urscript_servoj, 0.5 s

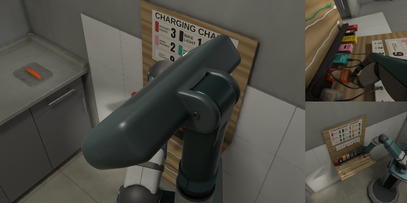R joints 95 50 111 -37 -50, -11 -611 980, -50 -41 -76, 54 -84 11, 0, tips 15 37 123, 16 56 125, 6 45 62. Torso joints 784. Base. Camera -40 405 1989, 12 -73 -67, -99 -16 0
servoj([1.6606, 0.8671, 1.9328, -0.6526, -0.8671])
rq_move(255)
set_thumb([0.015, 0.037, 0.123])
set_index([0.016, 0.056, 0.125])
set_middle([0.006, 0.045, 0.062])
set_torso([0.784])
set_base([0.000, 0.000, 0.0000])

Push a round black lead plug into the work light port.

servoj([1.6612, 0.8744, 1.9283, -0.6507, -0.8669])
set_thumb([0.020, 0.056, 0.116])
set_index([0.020, 0.036, 0.116])
set_base([0.000, 0.000, 0.0001])
